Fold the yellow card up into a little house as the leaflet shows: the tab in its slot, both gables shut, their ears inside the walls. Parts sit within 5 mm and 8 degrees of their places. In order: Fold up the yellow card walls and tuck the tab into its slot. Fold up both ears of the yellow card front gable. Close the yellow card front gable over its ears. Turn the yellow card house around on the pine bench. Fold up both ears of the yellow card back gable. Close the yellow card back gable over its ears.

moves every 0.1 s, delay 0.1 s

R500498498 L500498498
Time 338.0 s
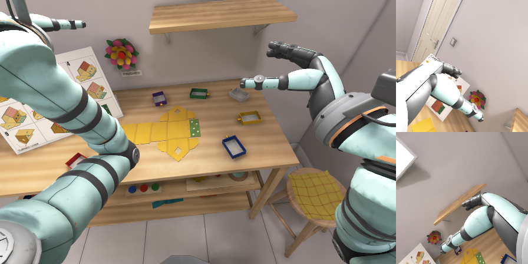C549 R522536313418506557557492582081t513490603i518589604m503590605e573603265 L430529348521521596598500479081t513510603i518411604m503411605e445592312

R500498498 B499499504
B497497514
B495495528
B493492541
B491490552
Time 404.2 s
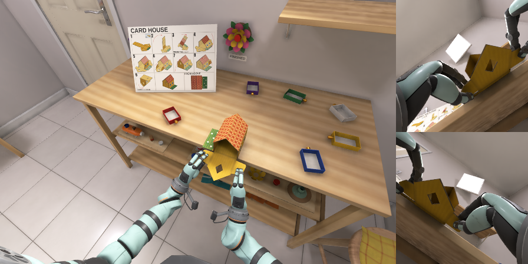C549 R527639324519505598501400505000t512532604i514542605m504543605e561626230 L499638339567505574497600496017t513475605i518447606m503445605e432628252

Li500506500m500505500
Lt500494500i500507500m500505500
Lt500494500i500507500m500505500
Lt500494500m500505500
Lt500498499i500503499m500505500
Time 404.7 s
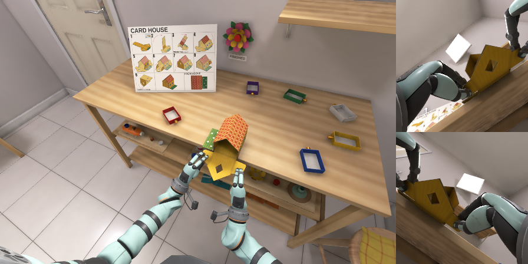C549 R527639324519505598501400505000t512532604i515542605m504542605e561626230 L499638339567505574497600496002t513468605i518455606m504452605e432628252

Lt500494498i500505498m500501499
Lt501486495i499509497m500502498
Lt502478491i499512495m500503497
Lt502476489i498514494m500505497
L500498499501500501500
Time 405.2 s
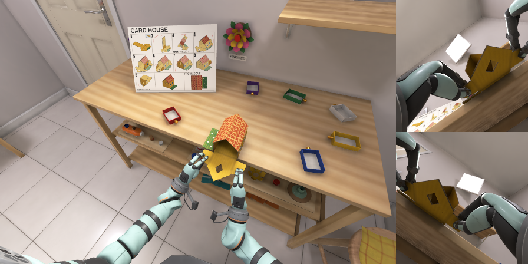C549 R527639324519505598501400505000t512532604i515542605m504543605e561626230 L499638339567505574497600496000t513467605i519458606m503455604e432628252

R499497500498500494500 L499497500504500505500t502478490
R498496500496501488500 L499496500507500510500i496515493m501506497
R498495500494501485500 L499496500509501513500
R497495500494500484500 L498496500510501515500
R497495500494500483500 L498495500510501515500
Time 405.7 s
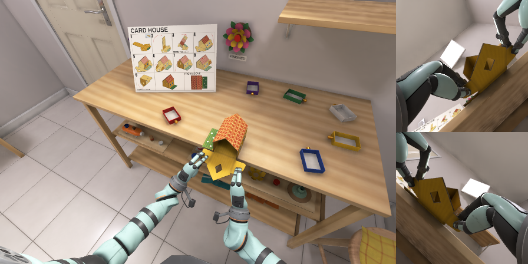C549 R526638325521508597486402511000t512532604i515542605m504542605e565626229 L498638339566507575484599505000t513466605i518457606m504456604e429628253

R497495501494500483500 L499495500510501515500
R496495501494499483500 L499495500511502515500
R497495501494499483500 L499495500511502515500
R497495501494499483500 L500495500510502515500
R496496501493499483500 L500496499510502515500
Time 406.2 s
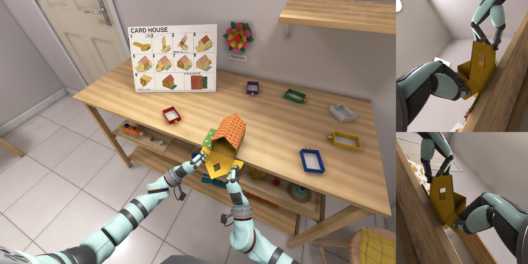C549 R524636325524512596455413522000t513532604i515542605m504542605e574624229 L497636340566511575457587525000t513466605i518457606m504456604e420625257

R496496501494499483500 L500496499511503514500
R497495501494498483500 L500495499511503514500
R496495501494497484500 L501495500511503514500
R497496502494497484500 L501496500511504514500
R497497502494497484500 L501496500510504514500
